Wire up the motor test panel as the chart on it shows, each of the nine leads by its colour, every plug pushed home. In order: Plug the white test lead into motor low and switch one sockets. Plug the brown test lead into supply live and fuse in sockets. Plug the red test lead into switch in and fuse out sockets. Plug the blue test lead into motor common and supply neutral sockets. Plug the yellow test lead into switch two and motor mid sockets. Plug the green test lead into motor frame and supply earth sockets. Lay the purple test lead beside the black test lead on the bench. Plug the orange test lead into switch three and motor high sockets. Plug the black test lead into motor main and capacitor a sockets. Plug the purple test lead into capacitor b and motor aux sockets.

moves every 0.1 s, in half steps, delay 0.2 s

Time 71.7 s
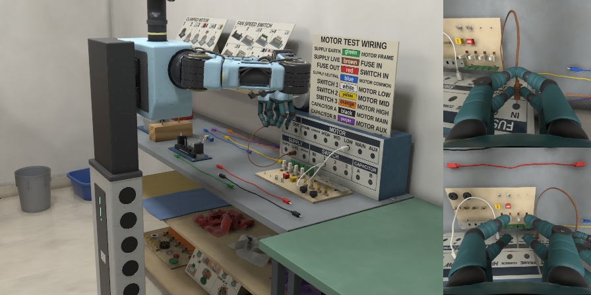C515 R552601708500600502450498586020t519482631i519518631m481518631r481482631e551550631 L549613749506599488449513585000t519503631i519494631m481490630r481511630e473557784

R497498499 L506508504
hold
hold
hold
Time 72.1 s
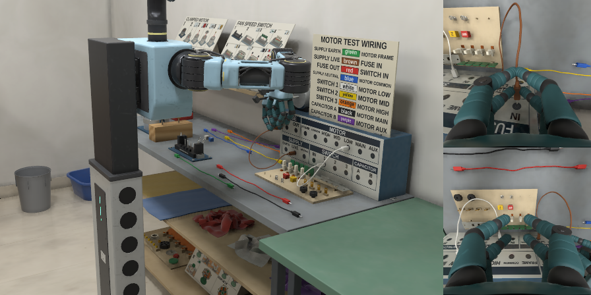C515 R552600707500600500450500586020t519482631i519518631m481518631r481482631e551549631 L552616751507599488449514585000t519503631i519494631m481490630r481511630e475559780

hold
L500502500499500498500
L503504501499502498500
L506504504
L508502505
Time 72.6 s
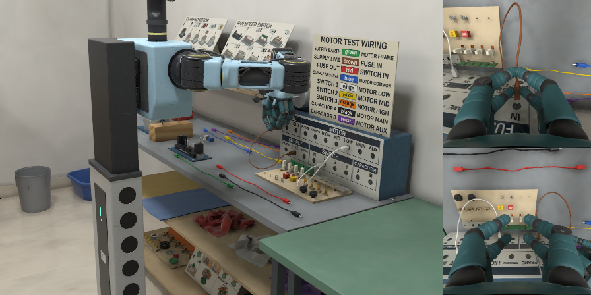C515 R552600707500600500450500586020t519482631i519518631m481518631r481482631e551549631 L552616751507599488449514585000t519503631i519494631m481490630r481511630e475559781

L509500507
L511498507
L509496507
L508496505
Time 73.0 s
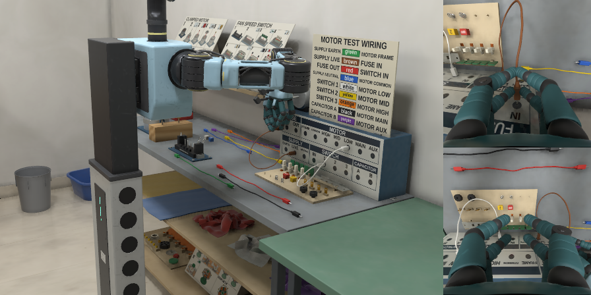C515 R552600707500600500450500586020t519482631i519518631m481518631r481482631e551549631 L554617751507599488450514586000t519503631i519494631m481490630r481511630e476559780

L503496503
hold
hold
hold
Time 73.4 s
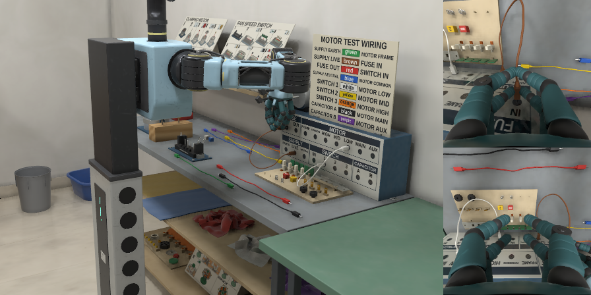C515 R552600707500600500450500586020t519482631i519518631m481518631r481482631e551549631 L555616752507599488450514586000t519503631i519494631m481490630r481511630e477559778

L506500504
L511500507
L517500511
L519500512
hold
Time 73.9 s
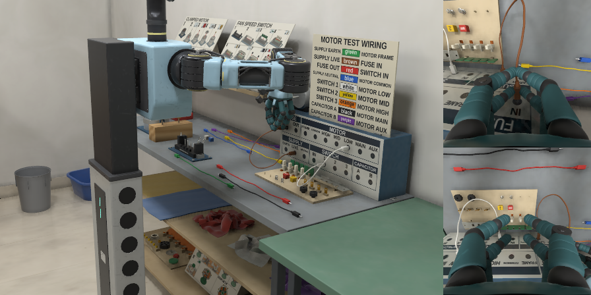C515 R552600707500600500450500586020t519482631i519518631m481518631r481482631e551549631 L556616753507599488450514586000t519503631i519494631m481490630r481511630e478559777

L514500510
hold
hold
hold
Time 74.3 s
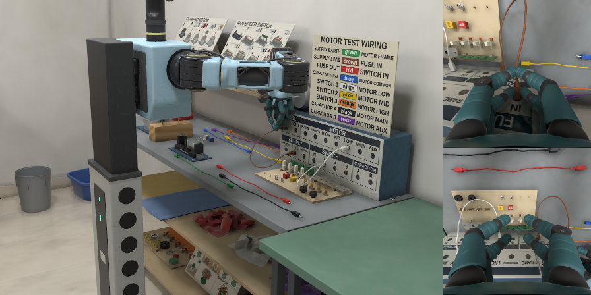C515 R552600707500600500450500586020t519482631i519518631m481518631r481482631e551549631 L558616754507599488450514586000t519503631i519494631m481490630r481511630e479559775

hold
L503500503t500477485i500535474m500532478r500467478
L498498501t500491493i500518488m500518490r500481490
Lt500508499i500497498m500500499r500500499
R499500498500502500500 L498498501t500514501i500488500m500493501r500507501
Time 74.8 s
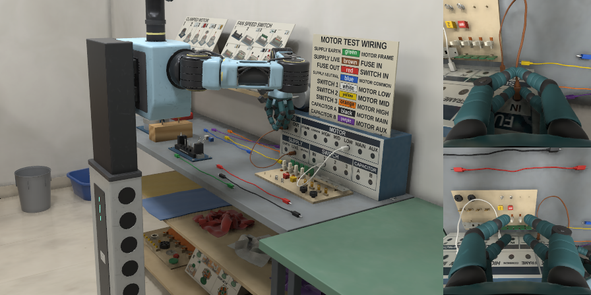C515 R551600707500600500450500586020t519482631i519518631m481518631r481482631e551549631 L558616754507599488450514586000t519504631i519494631m481490630r481511630e479559775

R496506482500514500500e499496479 L493490498t500513501i500486501m500492501r500507501
R495514463500532500500 L480480492t500508501i500490501m500492501r500507501
R492524437500554500500 L463464486500498500500m500496500r500503500
R491530416500570500500 L448454480500494500500i500499500m500499500r500501500
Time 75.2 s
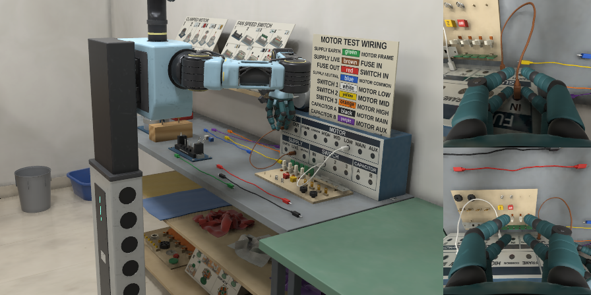C515 R552600707500600500451500587020t519482631i519518631m481518631r481482631e551549630 L558616754507599488450514586013t519516631i519486631m481485631r481516631e479559776

R491528403500582500500 L436454476499480504500m500501500r500499500
R492522396500588500500 L425462474500462506500e464486543
R492514395500592500500 L415476471500442511500e460490542
R492508395498592501500 L406488470500426513500
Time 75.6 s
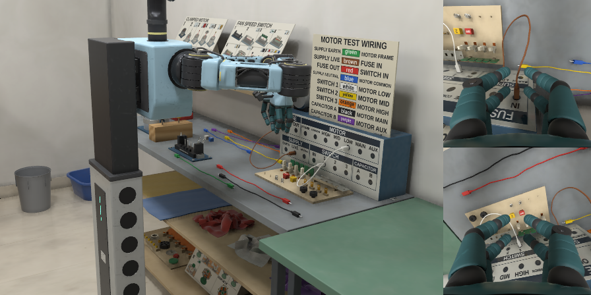C515 R551605695500600501484499599020t519482631i519518631m481518631r481482631e549550618 L551610751508599488447514584020t519518631i519482631m481481631r481519631e474557782

R492512395498592501500 L401496468498414513500
R490524397499590503500 L401498468500410513500
R491548399499590503500 L401500468500408513500
R493570403498586501500 L401504468502408512500
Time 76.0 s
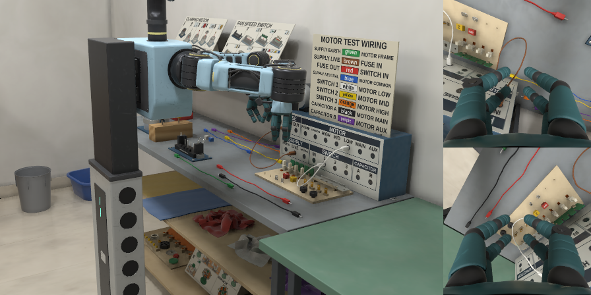C515 R550607678500600501536499593020t519482631i519518631m481518631r481482631e542551601 L537607746507599492420511559020t519518631i519482631m481482631r481518631e467556789

R494580413498574501500 L401516468502408512500e471508519
R494576430498560501500 L404532469502408512500
R494556453500540500500 L406558470503412509500
R495534474499524498500 L411578472503416508500
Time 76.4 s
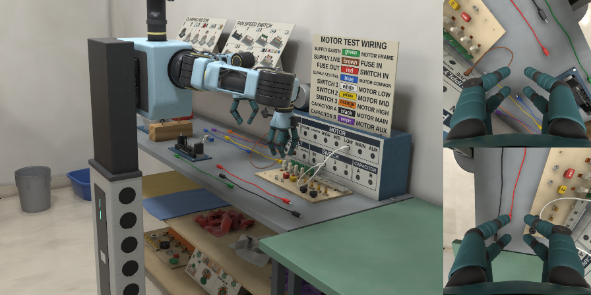C515 R549617662500600501576500565020t519482631i519518631m481518631r481482631e531551588 L522607741505600495401505511020t519518631i519482631m481482631r481518631e461557794

L423584477504430505500
L440574481502444506500
R498500501500500500500 L461548486501466504500
hold
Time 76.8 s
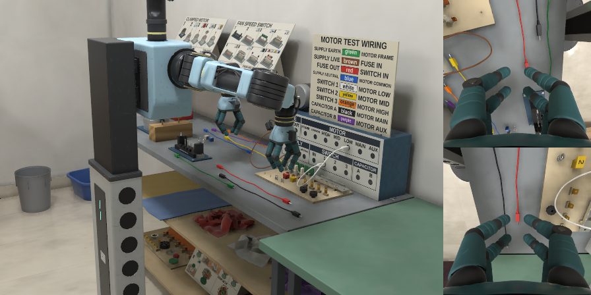C515 R549624655500600500587500550020t519482631i519518631m481518631r481482631e527552584 L507618736502600499407501464020t519518631i519482631m481482631r481518631e457563795

hold
hold
hold
hold
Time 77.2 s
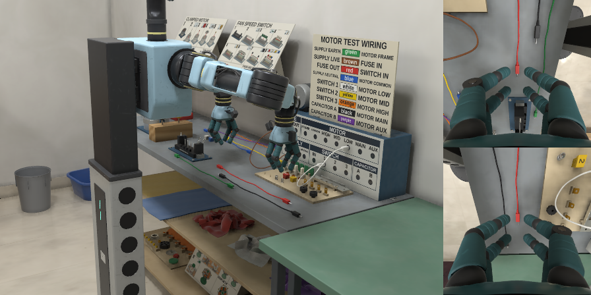C515 R549625655500600500587500550020t519482631i519518631m481518631r481482631e527552584 L503625735500600500413500450020t519518631i519482631m481482631r481518631e456566795

hold
L499500503
L497500503
hold
R496498501
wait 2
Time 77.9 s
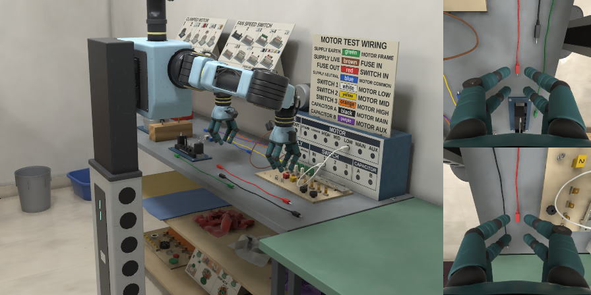C515 R549625655500600500587500550020t519482631i519518631m481518631r481482631e527552584 L503625735500600500413500450020t519518631i519482631m481482631r481518631e455566795

R498518501 L498518501
R500540500 L498540501
R499566498 L499568498500498500500
R501584497 L499584498e500530489
R499590498 L499590498
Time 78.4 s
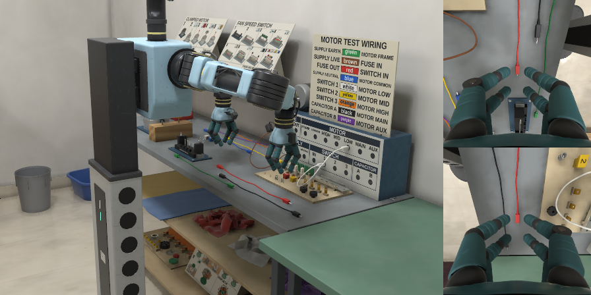C515 R549627656500600500586500550020t519482631i519518631m481518631r481482631e528552585 L503627735500600500413500450020t519518631i519482631m481482631r481518631e455567795

R499588498e520524525 L497588499
R497574499499500498500e519518523 L498576501
R497560499 L496564499
R498544501 L496546501
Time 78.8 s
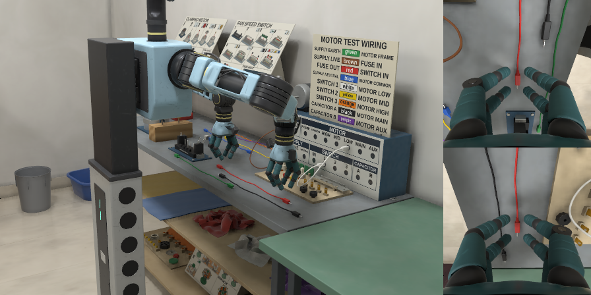C515 R550641655499600500587500550020t519482631i519518631m481518631r481482631e531556587 L503641735500600500414500450020t519518631i519482631m481482631r481518631e455573793

R498528501 L496530499
R498516501
L497506499
hold
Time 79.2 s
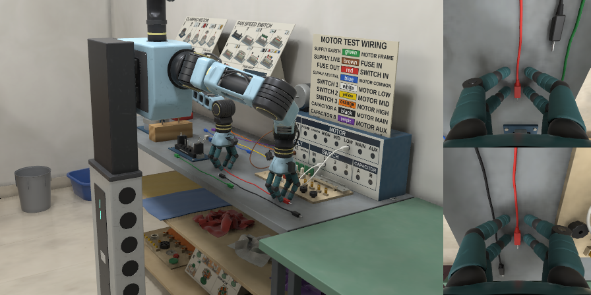C515 R550650655500600500587500550020t519482631i519518631m481518631r481482631e533558590 L503650735500600500414500450020t519518631i519482631m481482631r481518631e455576791

hold
Rt500505500i500496500m500495500r500505500 L498504501t500495500i500505500m500505500r500495500
hold
R498504501t500505500i500496500m500495500r500505500 Lt500495500i500505500m500505500
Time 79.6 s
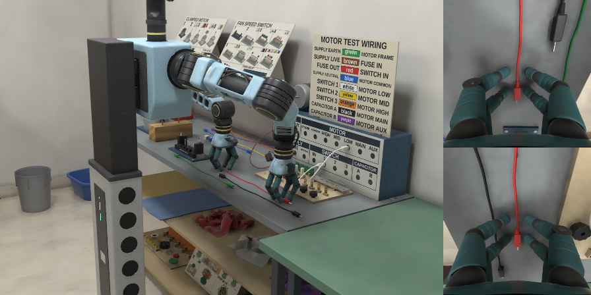C515 R550651655500600500586500550019t518482631i519518631m481518631r481482631e533559590 L503651735500600500414500450020t519518631i519482631m481482631r481518631e455577791

Rt500505500i500496500m500495500r500505500 Lt500495500i500505500m500505500r500495500
Rt500505500i500496500m500495500r500505500 Lt500495500i500505500m500505500r500495500
Rt500505500i500496500m500499500r500501500 Lt500495500i500505500m500505500r500495500
Rt500505500i500496500 Lt500495500i500505500m500501500r500499500
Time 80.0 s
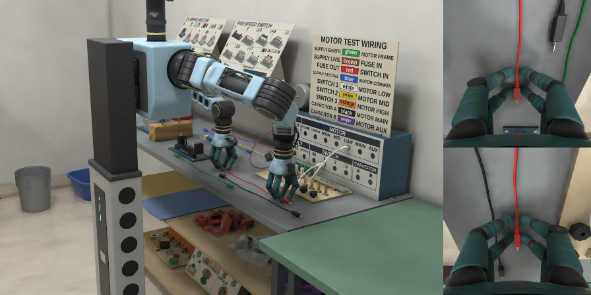C515 R549651655500600500586500550009t518488631i519513631m481514631r481487631e533559591 L503651735500600500414500450007t519512631i519488631m481486631r481513631e455577791

Rt500505500i500496500r500500499 Lt500495500i500505500
Ri500496500 Lt500495500i500505500
Rt500505500i500495500 Lt500494500i500506500
Rt500506500i500495500 L498506501t500494499
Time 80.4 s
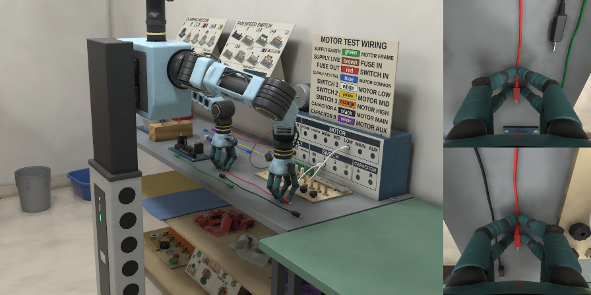C515 R549651655500600500586500550000t518493631i519509631m481514631r481487631e533559591 L503651735500600500414500450000t519507631i519492632m481486632r481512631e455577791

R500504500i500494499 Lt500494499i500508499
Ri500493499r500499500 Lt500488494i500518491m500517493r500484493
Ri500492499 Lt500478486i500531479m500531483r500470483
Rt500508496i500490495m500492497r500506498 Lt500471479i500541467m500539472r500461472
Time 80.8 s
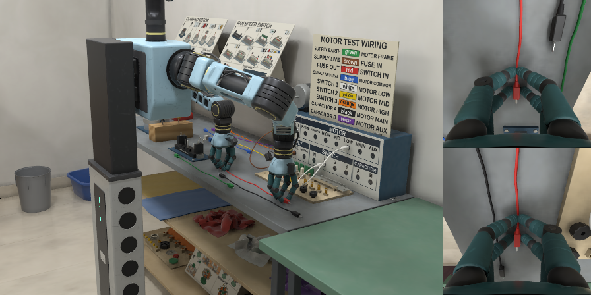C515 R549650655500600500586500550000t518495633i519509633m481514631r481487631e533559590 L503650735501600500414501450000t519505633i519492633m481486632r481512631e455576791

Rt500519490i500475486m500477489r500522490 Lt500472481i500540468m500538473r500462473
Rt500527482i500464473m500466478r500534479 Li500539469
Rt500529480i500460469m500464474r500537475
R497498499i500461469r500536475 L496500499
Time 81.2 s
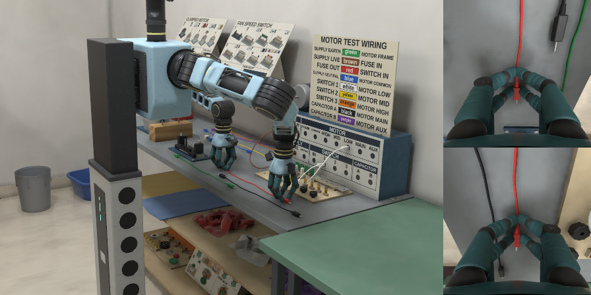C515 R550651655500600500586500550000t518496632i519507632m481511631r481488630e533559590 L503651735501600500414501449000t519503631i519494632m481488631r481510631e455576791

R496490499 L495492498
R496478501 L497480497
R495466504 L499466496
R495458504 L499458496
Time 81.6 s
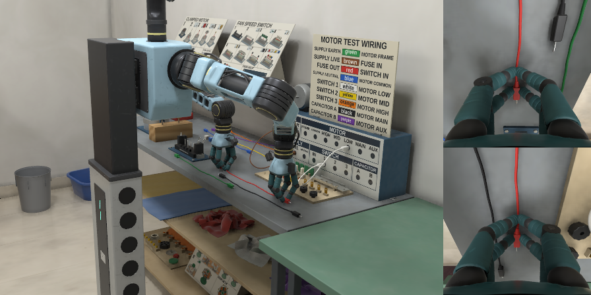C515 R550650655500600500586500550000t518497631i519507632m481510630r481489630e533559590 L503650735500600500414500450000t519503631i519494632m481488631r481510631e455577791

R495456504 L499456498
R497466503 L499468498
R496482501
hold
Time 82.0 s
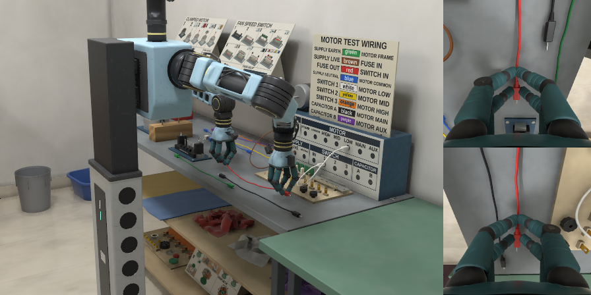C515 R549644656501600500587500550000t518497631i519507632m481510630r481489630e532557589 L503644734500600500414500450000t519503631i519494632m481488631r481510631e455575792

hold
hold
R497476503 L499476498
R496452506 L501452496
R493420511500498500500 L505420492500506500500e517464505
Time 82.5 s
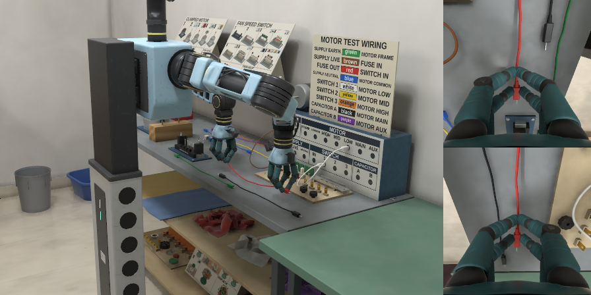C515 R549642656500600500586500550000t518497631i519507632m481510630r481489630e531556588 L503642734500600500414500450000t519503631i519494632m481488631r481510631e455574792

R493404515500494500500 L514400491500514500500e524456502
R496400523500488500500 L527394492500534500500e532446499
R500408530498478501500 L540398498500554500500
R500428540499462503500 L547410502500568500500
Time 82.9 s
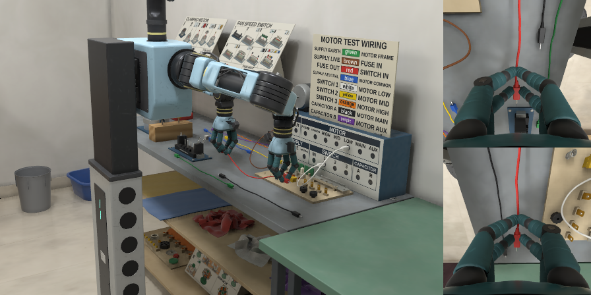C515 R549632657501600500586499551000t518497631i519507632m481510630r481489630e530554587 L505632733500600500412500452000t519503631i519494632m481488631r481510631e457569793

R497448550499444503500 L549422506500574500500
R490468561500426500500 L546432505500570500500
R482484568500414500500 L543440506500564500500
R478494574500406500500 L538444505500560500500
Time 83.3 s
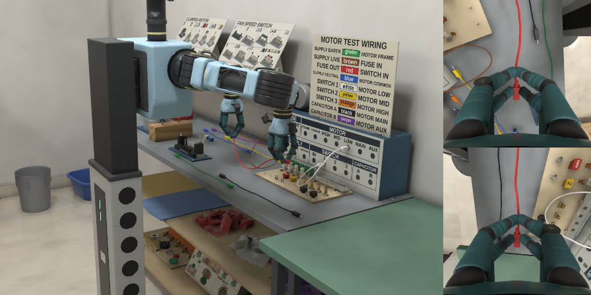C515 R549619663500600500575500566000t518497631i519507632m481510630r481489630e533552589 L512616733500600500401500484000t519503631i519494632m481488631r481510631e463561792

R476498575500402500500e545508571 L537448503500558500500t500474482
R477498577500402500500e543502572 L537448503502558499500
R478498576500402500500 L537448503500558500500
R482500574500404500500 L536448506500558500500
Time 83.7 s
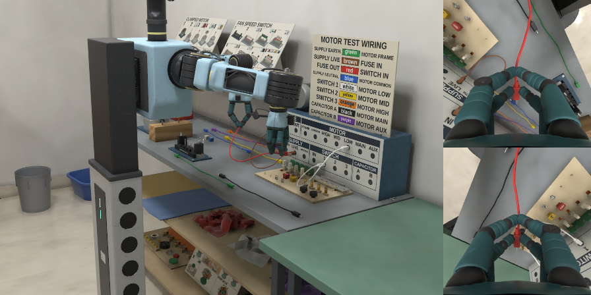C515 R546617675500600499533501594000t518497631i519507632m481510630r481489630e540553599 L519607734500600500402500520000t519503631i519494632m481488631r481510631e467556790

R491506576501410502500 L536448504500556500500
R518520579503424501500 L536448504500556500500
R549534582502440499500 L536448504499556498500
R584548586502458499500 L536450504499556498500
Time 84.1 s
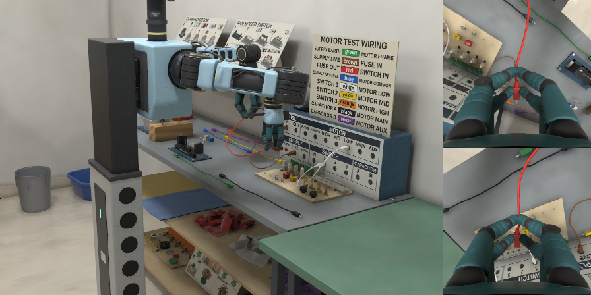C515 R544617687500600499479501598000t518497631i519507632m481510630r481489630e546554612 L526598734499600500414499550000t519503631i519494632m481489631r481510631e471552787

R606558587502472499500e513522595 L536452504501554497500e520470480
R610564581502482499500e507524595 L531456504501548497500e520470480
R604566571503486497500e501526597 L524464502502540499500
R584562555 L515474501500528500500
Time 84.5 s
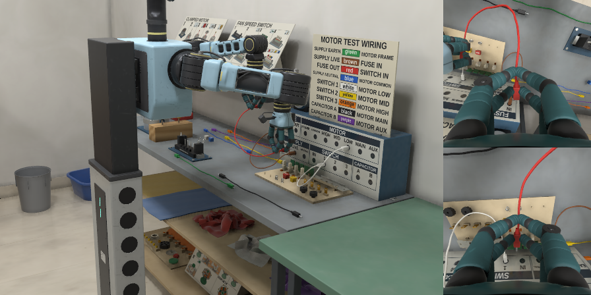C515 R555624701498600499452500588000t518497631i519507632m481510630r481489630e549557626 L532590735500600500434500575000t519503631i519494632m481488631r481510631e474548783

R564556541
R544542527
R529532515
hold
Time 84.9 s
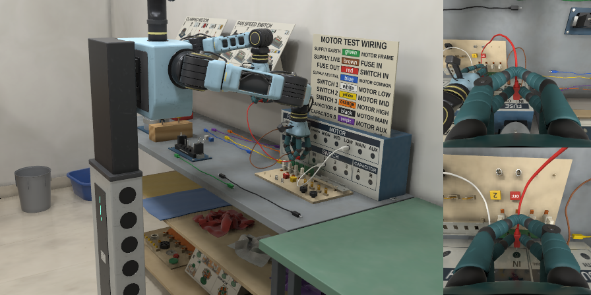C515 R570635712498600499446500584000t518497631i519507632m481510630r481489630e549562640 L536585735499600500449500586000t519503631i519494632m481488631r481510631e476544781

hold
R502502499
hold
hold
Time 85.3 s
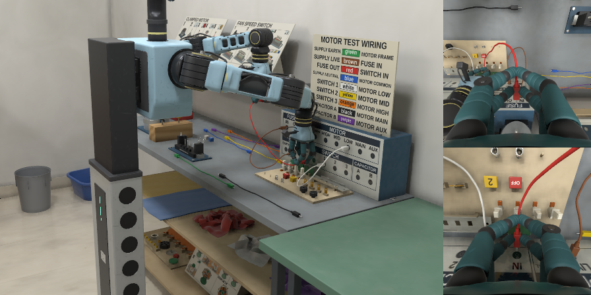C515 R574639714499600500446500584000t518497631i519507632m481510630r481489630e548564644 L536585735500600500449500586000t519503631i519494632m481488631r481510631e476544781

hold
R501500504 L498498501
R507500508499500498500
R510500511
R512500510
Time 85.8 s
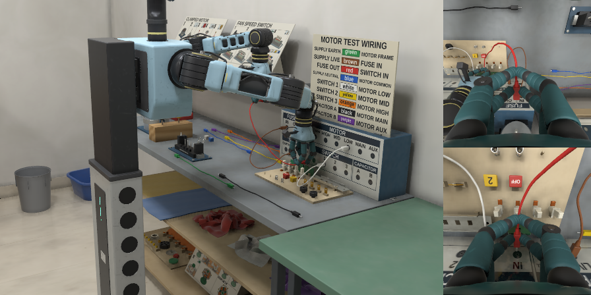C515 R574639714500600500446500584000t518497631i519507632m481510630r481489630e548564644 L536585735500600500449500586000t519503631i519494632m481488631r481510631e476544781

R509500507
R506498504
R503498503
R503496503
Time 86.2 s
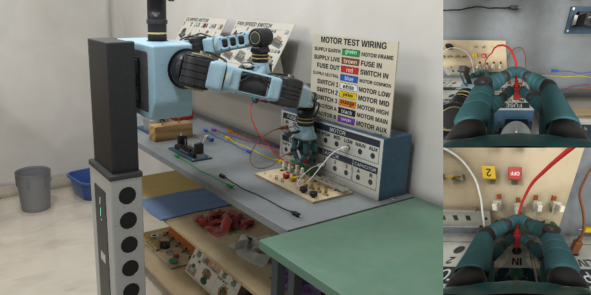C515 R576639716500600500446500584000t518497631i519507632m481510630r481489630e548564647 L536585735500600500449500586000t519503631i519494632m481488631r481510631e476544781

hold
hold
hold
R506500504
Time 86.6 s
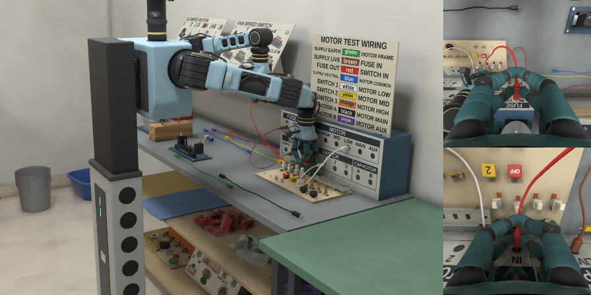C515 R577639716500600500446500584000t518497631i519507632m481510630r481489630e548564648 L536585735500600500449500586000t519503631i519494632m481488631r481510631e476544781

R511502507
R517500511
R519500512
hold
hold
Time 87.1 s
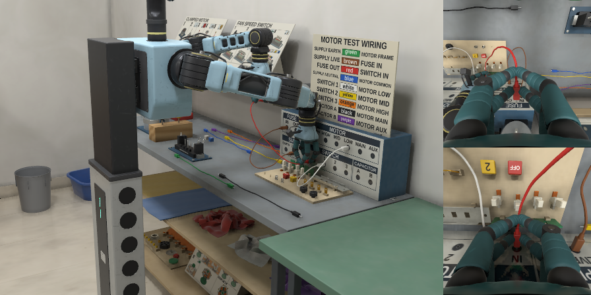C515 R578639717500600500446500584000t518497631i519507632m481510630r481489630e547564649 L536585735500600500449500586000t519503631i519494632m481488631r481510631e476544781

hold
R508500504
hold
hold
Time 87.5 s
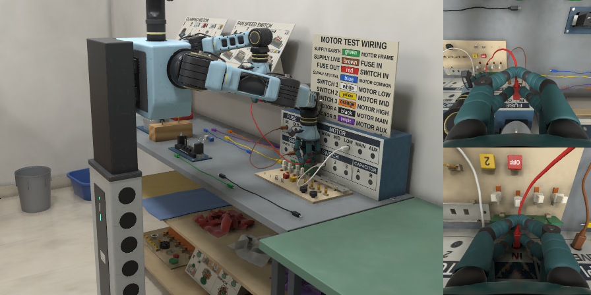C515 R579639717500600499446500584000t518497631i519507632m481510630r481489630e547564651 L535585735500600500449500586000t519503631i519494632m481488631r481510631e476544781

hold
R503500501t500524484i500465473m500468478r500532478
R500500500t500509493i500481487m500482490r500519490
R498500501t500491499i500503497m500500499r500500499
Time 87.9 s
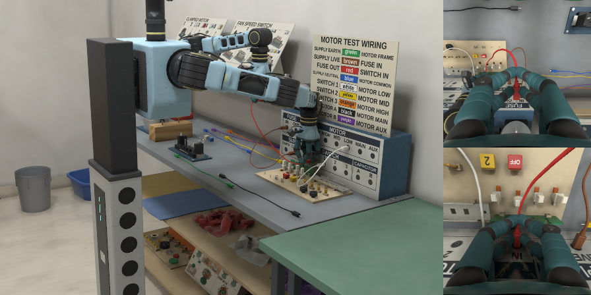C515 R579639717500600500446500584000t518497631i519507632m481510630r481489630e547565652 L535585735500600500449500586000t519503631i519494632m481488631r481510631e476544781

R498498501t500485500i500511500m500507501r500493501 L503502501
R492490496t500485501i500513501m500508501r500493501 L514512510499502498500
R484480491t500492501i500513501m500508501r500493501 L530526519
R468462482i500506500m500503500r500497500 L546548522496500495500
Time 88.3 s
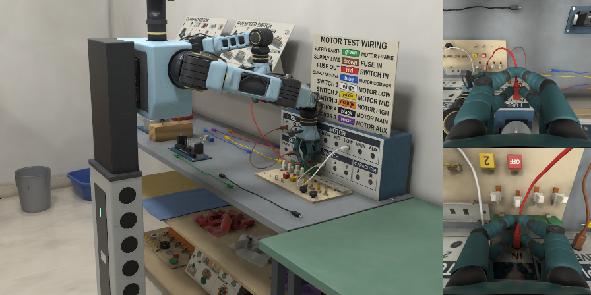C515 R579639717500600500446500584008t518487631i519512630m481514630r481485631e547564651 L536585735500600500449500586000t519503631i519494632m481488631r481510631e476544781

R454446474i500501500 L557566516492500495500
R440426464i500498500m500499500r500501500e516464443 L559582504488500491500
R427412458498502501500e514456438 L556590495486500490500
R415398452499504503500e510454433 L550590492485500488500
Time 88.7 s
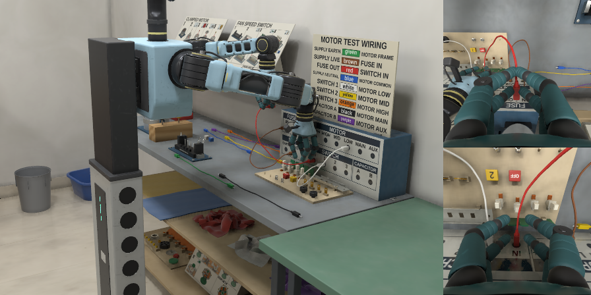C515 R574633715501600500446500584021t518482631i519520631m481519631r481481631e548562645 L544593738501600497450503586000t519503631i519494632m481488631r481510631e478547779

R407390449e505454432 L547584494488500490500
R406386447499504503500 L543570501
R409390448499504503500 L541558507496500495500
R422406456 L533542509
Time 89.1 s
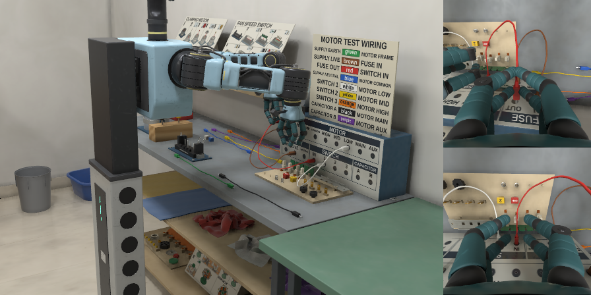C515 R561616707501600501448500585020t518482631i519518631m481518631r481482631e550555633 L553608737506599489450512586000t519503631i519494632m481489631r481510631e480555775

R438428465 L522530509
R460456478497502503500 L513516506
hold
L499502503
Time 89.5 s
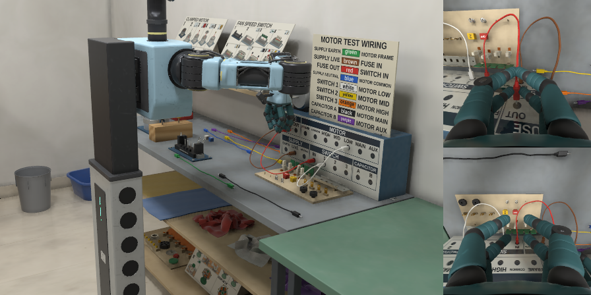C515 R549602700501600501449500586020t518482631i519518631m481518631r481482631e550549624 L559615738506599488450514586000t519503631i519494632m481489631r481510631e482558770

R496496499
hold
hold
hold
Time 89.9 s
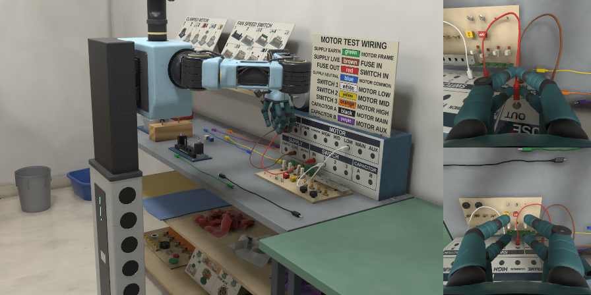C515 R548600699500600500450500586020t518482631i519518631m481518631r481482631e550548623 L559616739507599488451514586000t519503631i519494632m481489631r481510631e482559770

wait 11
L498502501500498500500
L498504501
L503504501
L506502504
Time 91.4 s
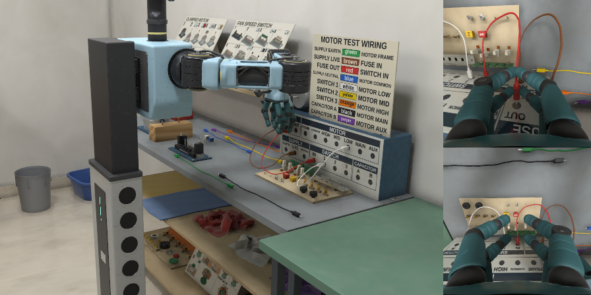C515 R548600699500600500450500586020t518482631i519518631m481518631r481482631e550548623 L559616739507599488450514586000t519503631i519494632m481488631r481510631e482559770

L509500507
L509498507
L509496507
L506496506
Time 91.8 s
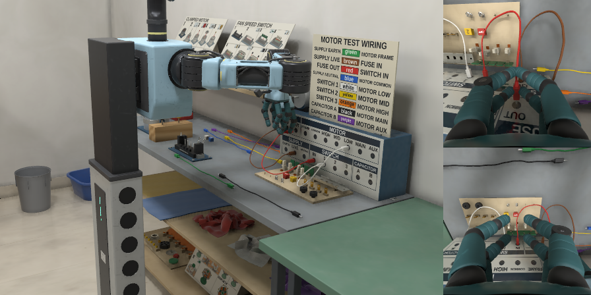C515 R548600699500600500450500586020t518482631i519518631m481518631r481482631e550548623 L561616740507599488450514585000t519503631i519494632m481488631r481510631e483559768

L504496505499500498500
hold
hold
hold
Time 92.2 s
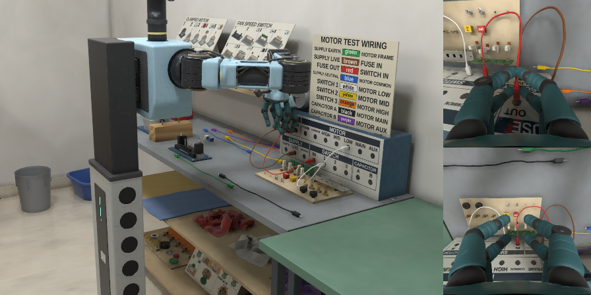C515 R548600699500600500450500586020t518482631i519518631m481518631r481482631e550548623 L562616740507599488450514585000t519503631i519494632m481489631r481510631e484558767

hold
L504500505
L510502509
L517502511
L519500512
